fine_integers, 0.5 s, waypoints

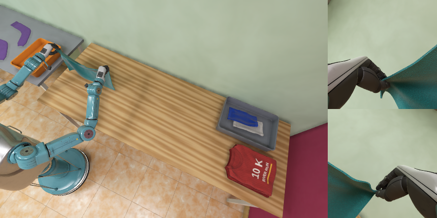R 786 -242 305, 74 14 -66, 64 12 76, 0, tips 14 38 125, 22 52 126, 5 44 122. L 784 193 303, 76 10 -65, -65 6 -76, 0, tips 17 -35 125, 21 -50 125, 8 -50 127. Base. Camera 206 -881 1296, 43 12 -90, 41 -91 8
78643,-24196,30495,15734,18870,8618,0,1434,3777,12470,2172,5159,12604,525,4438,12217,78405,19301,30298,-16572,16846,-6559,0,1671,-3539,12521,2106,-4972,12546,827,-4982,12723,0,0,0

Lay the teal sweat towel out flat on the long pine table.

64725,-24115,16250,16093,19984,7758,0,1834,6831,11060,1855,2871,11479,504,4074,11968,64565,19968,16101,-16990,17857,-5765,0,1889,-6742,11138,1884,-2917,11564,484,-3808,11998,-9,0,0
